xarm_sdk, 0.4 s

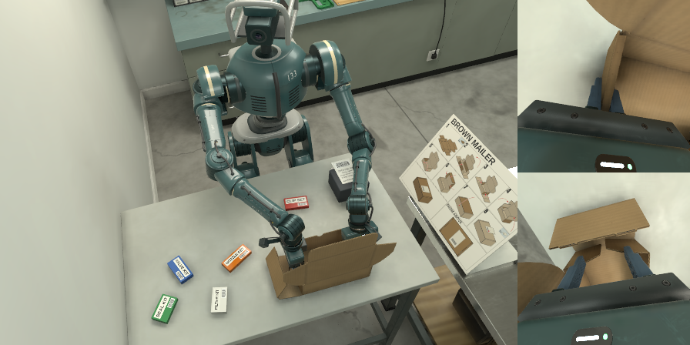R 607 -101 88, 0 -1 -100, -100 0 0, 70. L 625 140 28, 39 0 -92, 0 -100 0, 9. Base. Camera 1217 -278 1284, -64 11 -76, 25 96 -8
right.set_servo_cartesian([607.1, -100.6, 87.5, 180.0, -0.4, -90.2])
right.set_gripper_position(542)
left.set_servo_cartesian([624.6, 139.7, 28.1, 179.8, -22.8, -0.1])
left.set_gripper_position(71)
base.move(0.0, 0.0, 0.0)

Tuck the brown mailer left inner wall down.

right.set_servo_cartesian([607.9, -100.9, 75.6, 179.8, -0.7, -90.3])
right.set_gripper_position(545)
left.set_servo_cartesian([625.3, 143.1, 1.7, 179.8, -23.6, -0.1])
left.set_gripper_position(64)
